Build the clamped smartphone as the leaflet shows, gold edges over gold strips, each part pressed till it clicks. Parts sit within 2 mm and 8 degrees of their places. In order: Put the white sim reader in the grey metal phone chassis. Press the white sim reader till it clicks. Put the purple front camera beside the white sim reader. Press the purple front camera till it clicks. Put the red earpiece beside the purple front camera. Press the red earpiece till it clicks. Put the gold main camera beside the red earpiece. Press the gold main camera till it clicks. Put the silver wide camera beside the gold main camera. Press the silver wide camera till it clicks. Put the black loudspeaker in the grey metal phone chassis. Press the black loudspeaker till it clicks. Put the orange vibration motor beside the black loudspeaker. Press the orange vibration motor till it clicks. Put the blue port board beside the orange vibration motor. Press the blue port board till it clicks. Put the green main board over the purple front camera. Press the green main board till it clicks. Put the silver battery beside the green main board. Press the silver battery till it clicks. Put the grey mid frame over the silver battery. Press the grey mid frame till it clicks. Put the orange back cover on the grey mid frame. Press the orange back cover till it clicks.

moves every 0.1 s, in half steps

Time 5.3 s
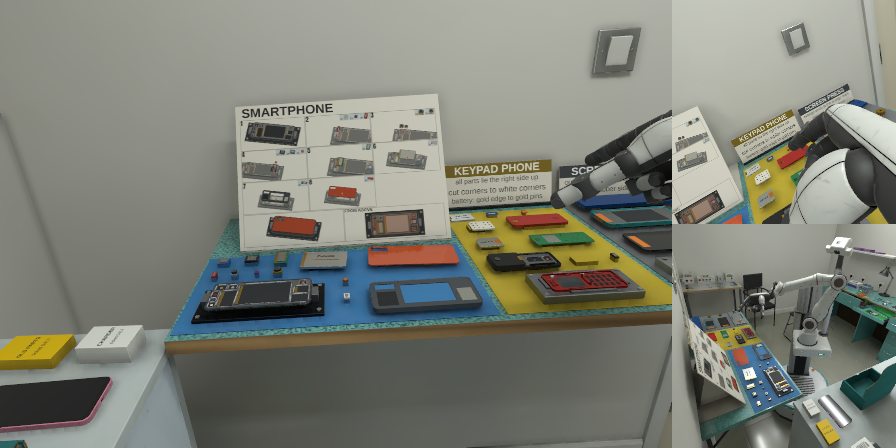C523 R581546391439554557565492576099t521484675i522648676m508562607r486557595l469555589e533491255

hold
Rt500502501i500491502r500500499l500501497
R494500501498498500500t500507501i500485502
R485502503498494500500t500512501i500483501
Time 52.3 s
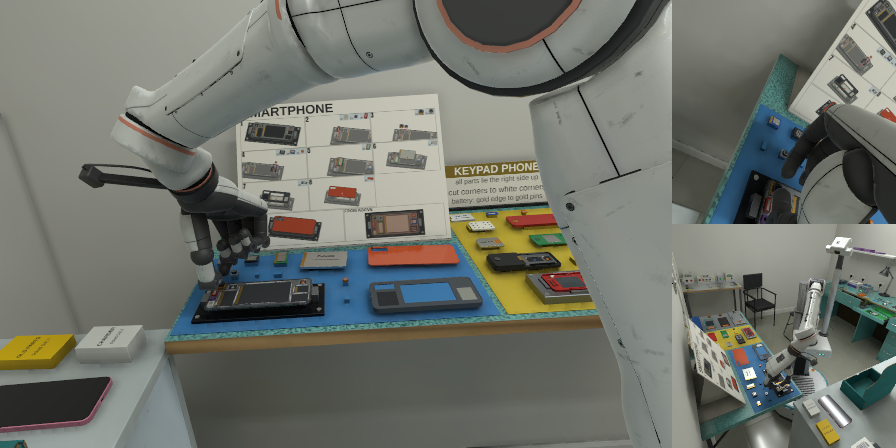C523 R449585402499600494515506599005t525548654i525586657m509562605r486557594l470556584e525494307

R505502513m500500501
R503504505
R500512498
R500520498500500500500
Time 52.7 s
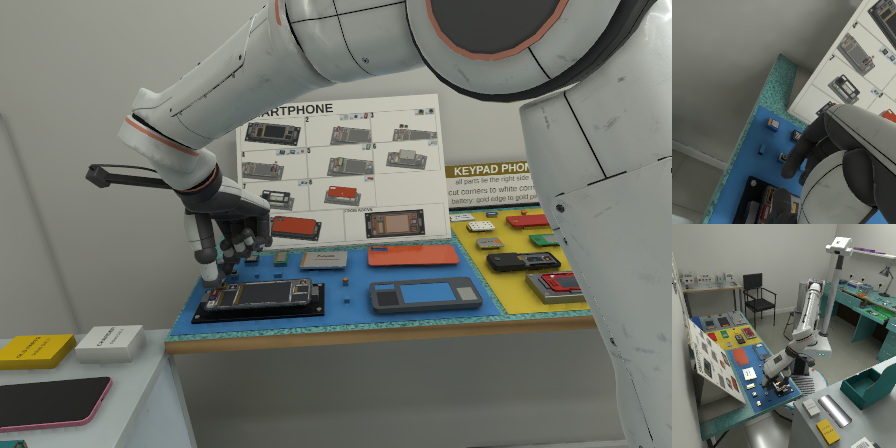C523 R449587404499600493515507599004t525548654i525586657m509561605r486557594l470556584e524495308

R501526496
R503534496
R503538496t501499503
R502538498
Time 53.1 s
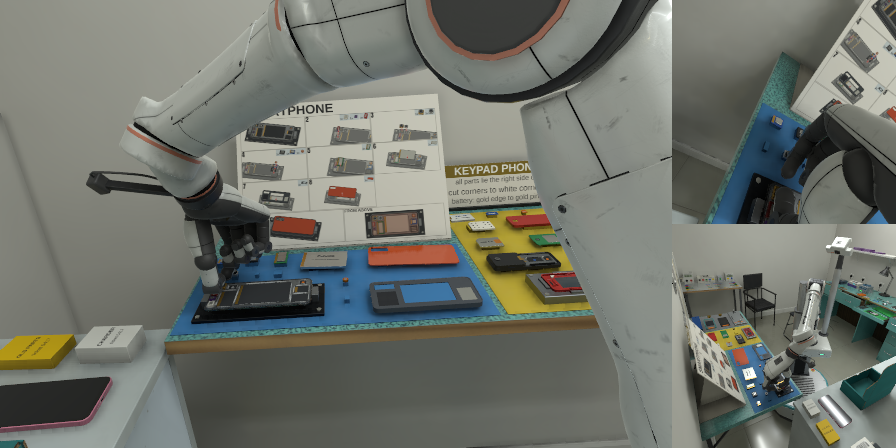C523 R449588404498600494515506599003t523549650i525586657m509561605r486557594l470556584e524495308

hold
R504530501
R505510503t503498507
R505488503t503497508
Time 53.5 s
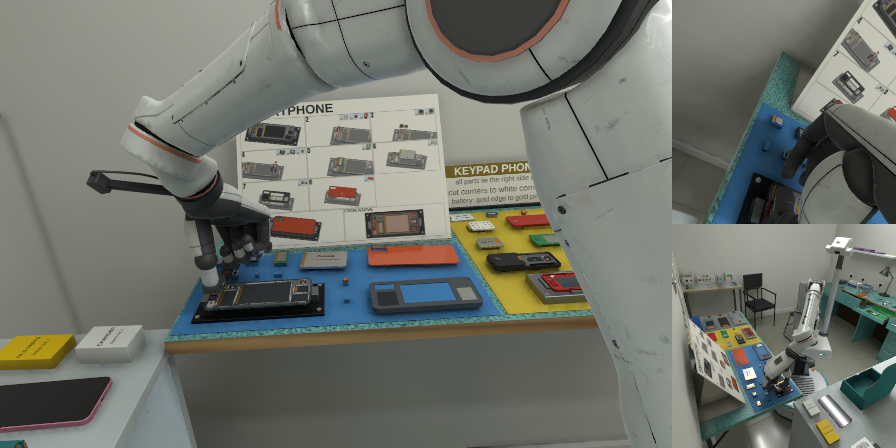C523 R449588404498600493515507599003t524549652i525586657m509561605r486557594l470556584e524495308

R505476503t503497508
R506470499
R511472498t500500499
R513478497t498502496
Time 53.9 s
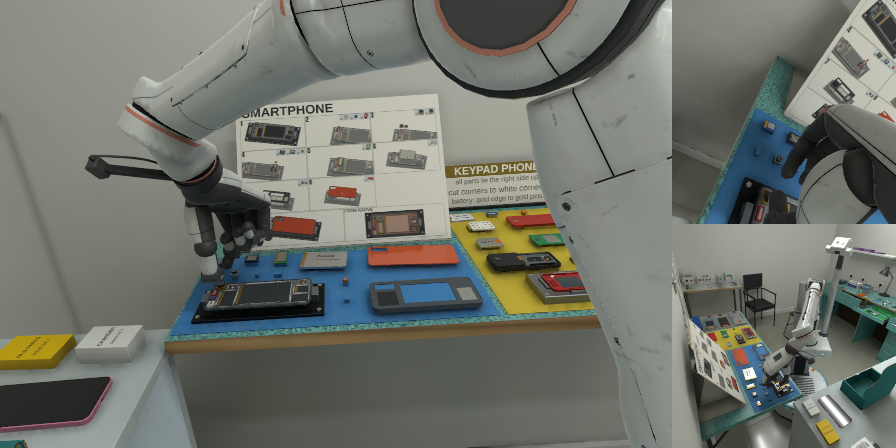C523 R450583404499600493515507599006t526546659i525586657m509561605r486557594l470556584e526494307

hold
Rt499501498
hold
hold
R503498507500498500500t500502500i500498500
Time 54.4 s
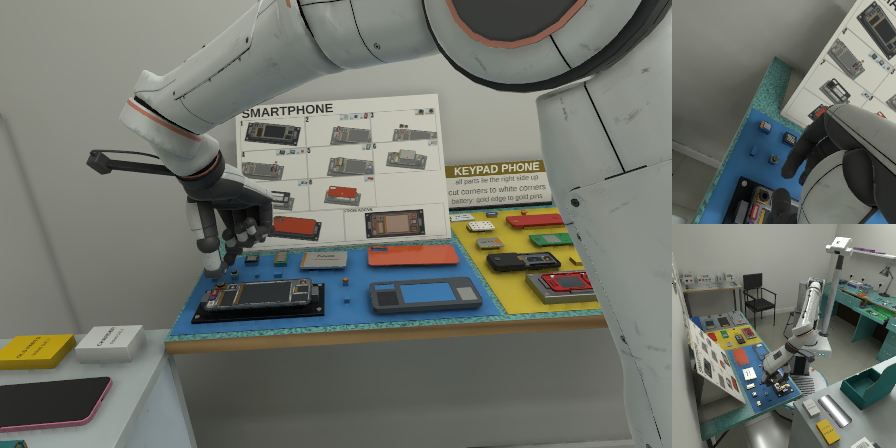C523 R451582404499600493515507599004t525548655i525586657m509561605r486557594l470556584e526494307

R505500517500496500500t500503498i500497498m500500499r500500499
R506502532498492502500t500501500i500498500m500501500r499500500
R505502542498490502500t500503499i500496499m500500499r500500499l500500499
R505502544498490502500t500500501i500500501m500500501r500500501l500499500
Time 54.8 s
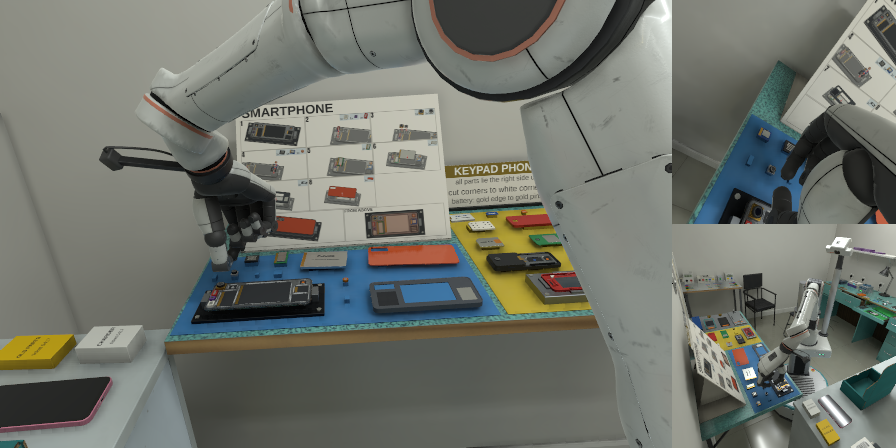C523 R452582411500600492510508599001t525550654i525583656m509562605r486557594l470556584e525496311

R506502538500492500500
R505500526500494500500l501500501
R503498515
Rr500500499
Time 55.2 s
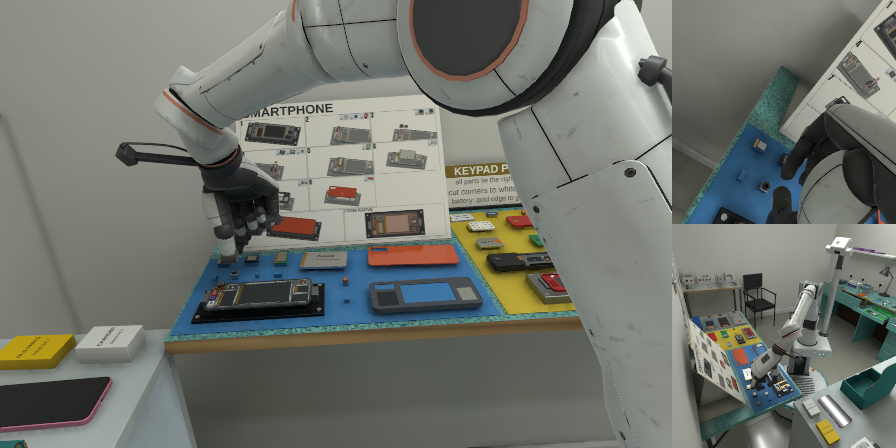C523 R452583417500600491505509599001t525550655i526584657m509561605r486557594l470555585e524498315

R502498500
hold
hold
R496510499
R494522499
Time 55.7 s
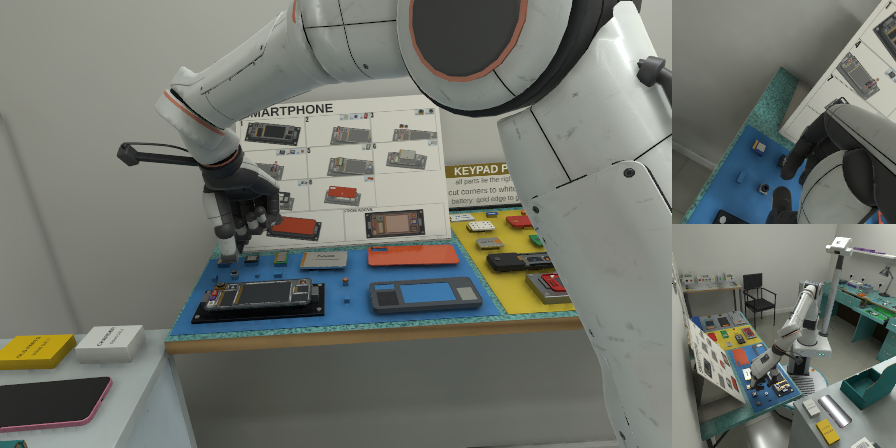C523 R452583417500600491505509599001t525550655i526584657m509561605r486557594l470556585e524498315

R492528498500498500500
R494524499
R496518499
R500512498
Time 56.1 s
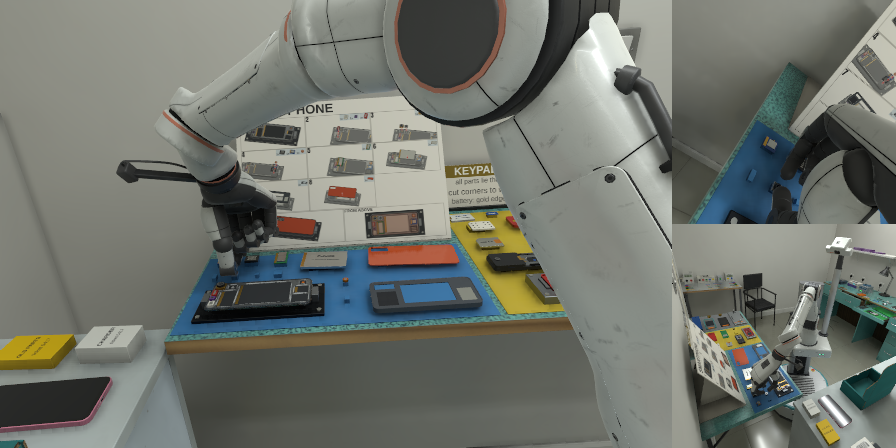C523 R451589417500600491504509600001t525550655i526584657m509561605r486557594l470556585e522499316

R502506498
hold
hold
hold
Rt500505500i501495500
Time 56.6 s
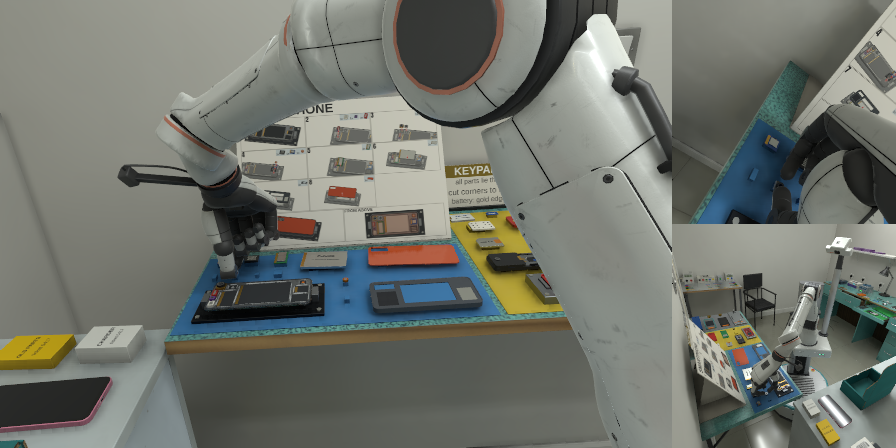C523 R451590417500600491504509600001t525550655i526584657m509561605r486557594l470556585e522499316

hold
Rt500505500i501495500
Rt500504500i500495500
Rt500499499i500499499
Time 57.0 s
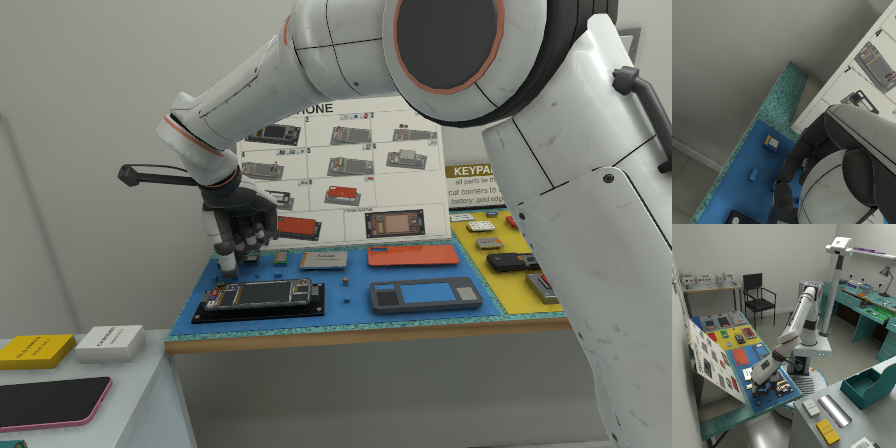C523 R451590418500600491504509600000t524555656i526578658m509561605r486557594l470556585e522499316

Rt500502498i500497498m500500498r500500498l500500498
Rt500503497m500499495r500500496l500500496
Ri500497498r500500496l501500496
Rt501504498m500500495r500500496l501501496
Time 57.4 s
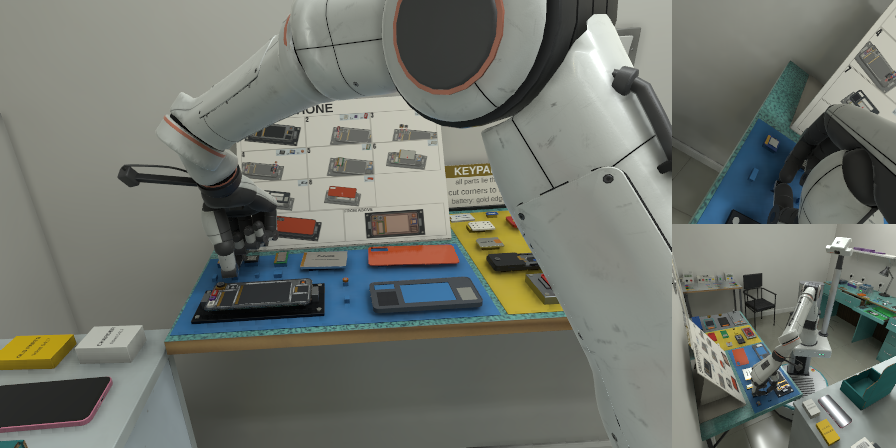C523 R451590417500600491504509600000t524554654i526578657m509561601r486557590l470556581e522499316

R500496498m500500495r500500496l501501496
R500490498m500500495r500501496
R502484498m500500496r500501496l500501497
R502480498m500501497r500501497l500501497
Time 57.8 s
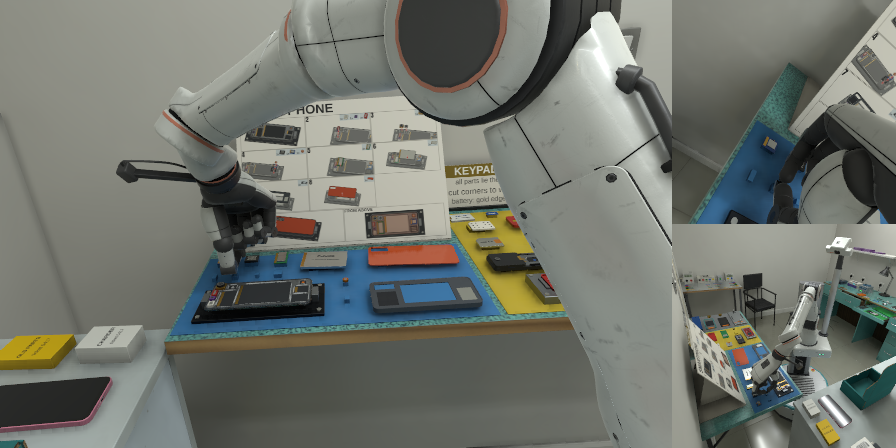C523 R451588417500600491504509600000t525554654i526578656m510561595r486557585l470557576e523499316

R502478498
R500480498m500502498r499502498l500501498
hold
hold
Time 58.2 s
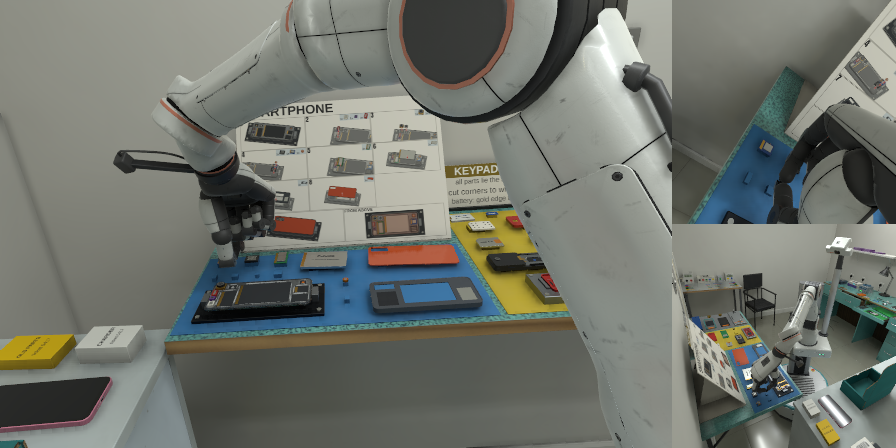C523 R451585417500600491504509600000t525554654i526578656m510563592r486559582l469559574e523499315

hold
hold
R503488496
R504482489502500500500
R507482467504500501500
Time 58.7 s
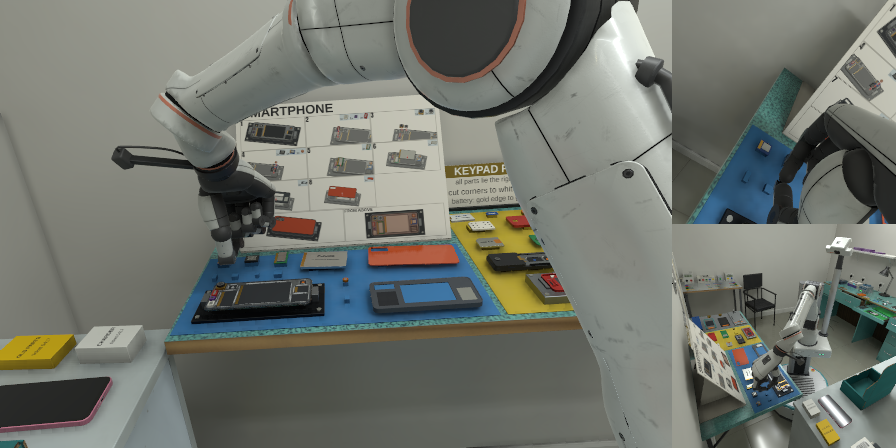C523 R451583416500600492504508600000t525554654i526578656m510563592r486559582l469559574e524498314

R511490447504500501500
R513494439504500499500
R513502439504500499500
R509514457
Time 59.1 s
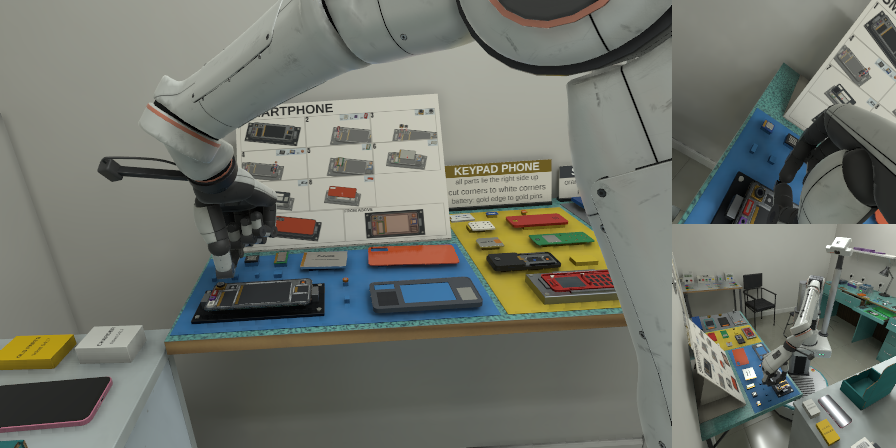C523 R453583403500600496504504600000t525554654i526578656m510563592r486559582l469559574e529492305

R505520477
R502518490
R503510496
R502502500500500500500
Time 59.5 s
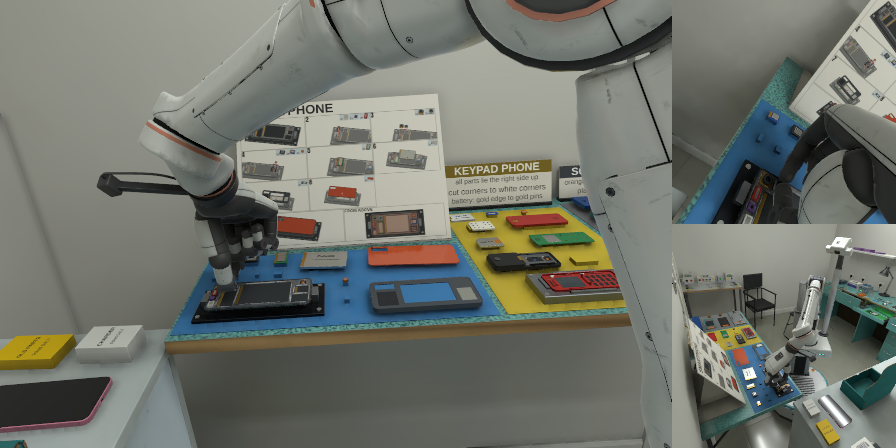C523 R454587401500600496504504600000t525554654i526578656m510563592r486559582l469559574e530492304

hold
hold
Rt500503499i501497499m500500499r500501499
Rt500501500i500499500m500500499
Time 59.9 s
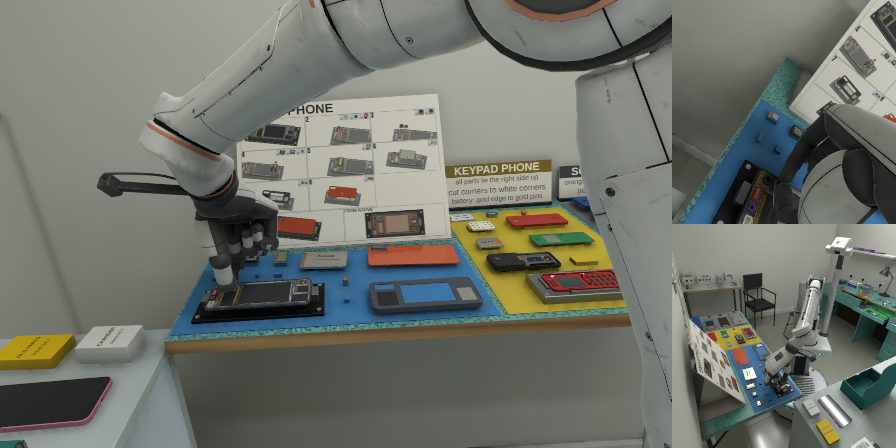C523 R454586402500600496504504600000t524554655i526578657m510563592r486560582l469559574e530492304

Rt500499500i500501500m500500501r500499500
Rt500499500m500500501r500499501
Rt500498500i499503500
Rt500495500i499505500m500500503r500499503l500499502
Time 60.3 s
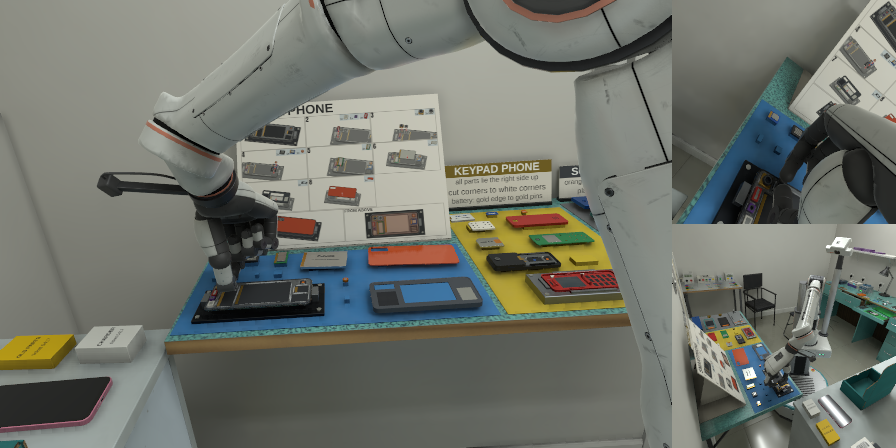C523 R454586402500600496504504600000t524552655i526581657m510563593r486559582l469559574e530492304

Rt500495500i499506500r500497504l501497504
Rm500497506r500497505l501496505
Rm499498506r500498504l501499506
Rm499498506r500500503l500500505
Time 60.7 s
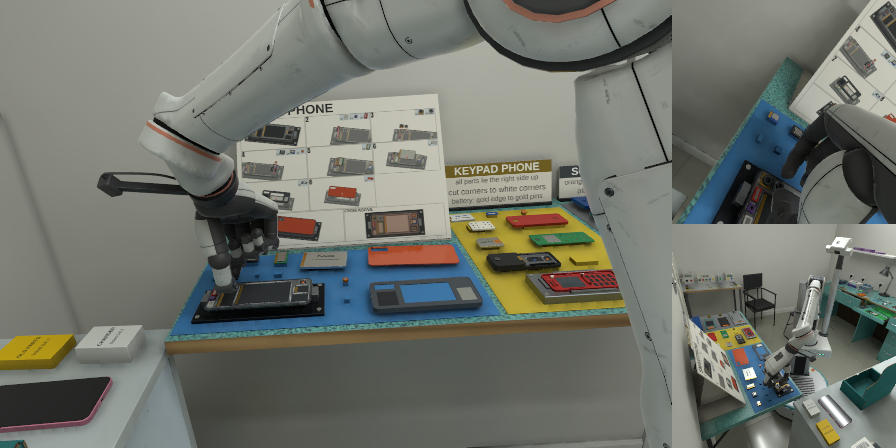C523 R454586402500600496504504600004t524548655i525586657m509561599r486555588l470555580e530492304

Rm500500503r500500503l500501504
R502496498m500500503
Rm500501503r500501502l501500502
R502492500r500501502
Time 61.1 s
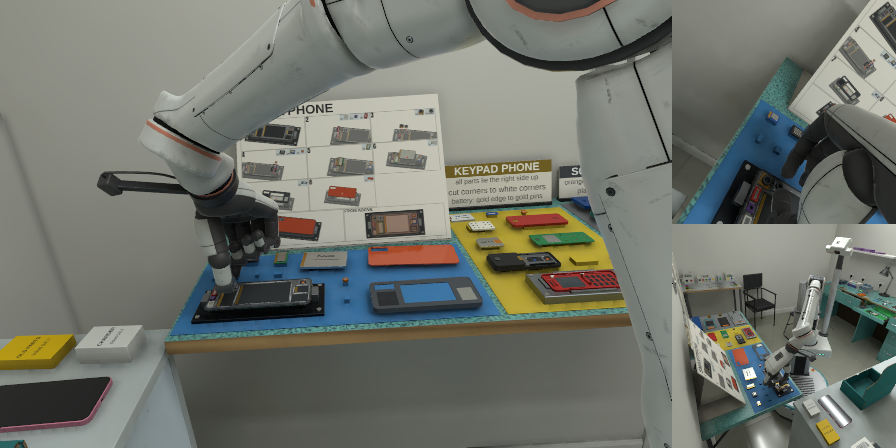C523 R454586402500600496504504600004t524548655i525586657m509561604r486556592l470556584e530492304

R502490502m500501502r500501502
R502492511498500502500r500501502
R503496517496500501500
R503502515496500499500
